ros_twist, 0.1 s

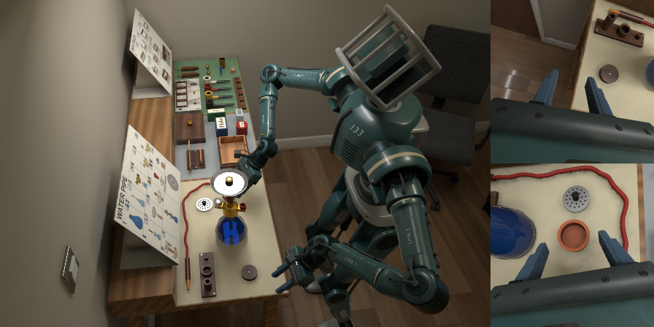R 467 -135 86, 61 15 -78, 23 -97 0, 80. L 382 313 134, 64 3 -77, 5 -100 0, 44. Base. Camera 563 926 1291, -9 -70 -71, -99 13 0

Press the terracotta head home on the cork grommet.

right_twist: {linear: {x: 0.028, y: 0.001, z: -0.074}, angular: {x: 0.00, y: 0.00, z: 0.00}}
right_gripper: {position: 0.080}
left_twist: {linear: {x: 0.000, y: 0.000, z: 0.000}, angular: {x: 0.00, y: 0.00, z: 0.00}}
left_gripper: {position: 0.044}
cmd_vel: {linear: {x: 0.000, y: 0.000}, angular: {z: 0.00}}
